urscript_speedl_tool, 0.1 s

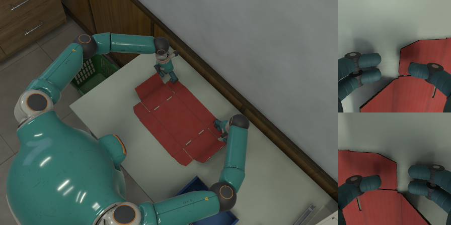R 306 1390 515, -6 98 18, 65 18 -74, 32, tips 0 -25 129, 12 24 131, -12 24 130. L 67 1389 788, 18 98 -7, 66 -18 -73, 32, tips 0 25 130, 12 -24 130, -12 -24 131. Base. Camera 1401, 5 91 40, 100 -5 0

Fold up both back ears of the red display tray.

speedl(in_tool([-0.005, -0.007, 0.037, 0.00, 0.00, 0.00]), a=5) # right
rq_move(190) # right
set_thumb([0.000, 0.000, 0.000]) # right
set_index([0.000, 0.000, 0.000]) # right
set_middle([0.000, 0.000, 0.000]) # right
speedl(in_tool([-0.001, 0.014, 0.043, 0.00, 0.00, 0.00]), a=5) # left
rq_move(190) # left
set_thumb([0.000, 0.000, 0.000]) # left
set_index([0.000, 0.000, 0.000]) # left
set_middle([0.000, 0.000, 0.000]) # left
set_base([0.000, 0.000, 0.00])
